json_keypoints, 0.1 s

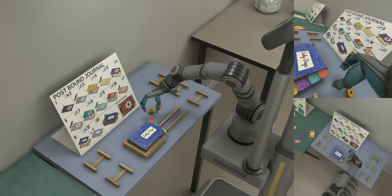R 450 206 73, -15 35 -93, 87 49 4, 41, tips 13 11 105, 17 63 106, 4 64 106. Base. Camera -297 1306 1264, 44 -63 -64, -80 -60 4
{"arm": {"points": [467.5, 164.9, 184.5, 423.1, 191.6, 72.0, 476.0, 221.1, 74.5], "thumb": [12.7, 10.6, 105.1], "index": [17.2, 63.2, 105.7], "middle": [3.6, 64.3, 105.6]}, "base": [0.0, 0.0, 0.000]}

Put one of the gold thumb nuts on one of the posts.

{"arm": {"points": [475.4, 158.6, 184.2, 438.6, 165.5, 66.6, 485.8, 198.4, 67.9], "thumb": [12.7, 12.6, 105.1], "index": [18.2, 63.2, 105.7], "middle": [3.6, 63.3, 105.6]}, "base": [0.0, 0.1, 0.000]}
